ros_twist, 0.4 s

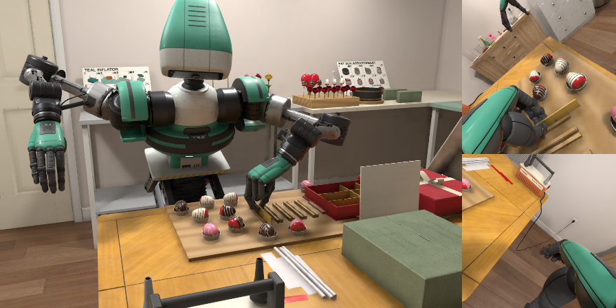R 428 -415 134, 0 0 -100, 100 0 0, 96, tips 15 -12 123, 21 106 124, 4 106 125, -13 107 122, -28 104 102. L 533 52 37, 0 -9 -100, 4 100 -9, 0, tips 15 -40 124, 23 -53 125, 7 -53 125, -10 -40 63, -21 -39 57. Base. Camera 1442 -349 435, -91 33 -25, 34 94 -1

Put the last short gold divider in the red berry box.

right_twist: {linear: {x: 0.000, y: 0.000, z: 0.000}, angular: {x: 0.00, y: 0.00, z: 0.00}}
right_gripper: {position: 0.096}
right_thumb: {thumb_x: 0.000, thumb_y: 0.000, thumb_z: 0.000}
right_index: {index_x: 0.000, index_y: 0.000, index_z: 0.000}
right_middle: {middle_x: 0.000, middle_y: 0.000, middle_z: 0.000}
right_ring: {ring_x: 0.000, ring_y: 0.000, ring_z: 0.000}
right_little: {little_x: 0.000, little_y: 0.000, little_z: 0.000}
left_twist: {linear: {x: 0.002, y: 0.049, z: 0.102}, angular: {x: 0.00, y: -0.01, z: 0.00}}
left_gripper: {position: 0.000}
left_thumb: {thumb_x: 0.000, thumb_y: 0.000, thumb_z: 0.000}
left_index: {index_x: 0.000, index_y: 0.000, index_z: 0.000}
left_middle: {middle_x: 0.000, middle_y: 0.000, middle_z: 0.000}
left_ring: {ring_x: 0.000, ring_y: -0.001, ring_z: -0.010}
left_little: {little_x: -0.001, little_y: -0.001, little_z: -0.007}
cmd_vel: {linear: {x: 0.000, y: 0.000}, angular: {z: 0.000}}
